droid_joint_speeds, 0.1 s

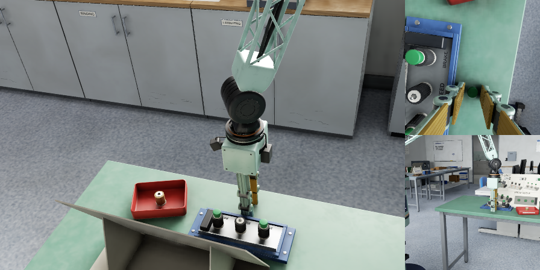R joints -31 55 104 0 22 31, 690 398 26, 0 0 -100, 0 -100 0, 34. Torso joints 224. Camera 435 1161 921, 34 -70 -63, -93 -35 -11

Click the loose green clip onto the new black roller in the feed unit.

[0.01, -0.01, 0.00, 0.00, 0.03, -0.01, 1.00, 0.000]
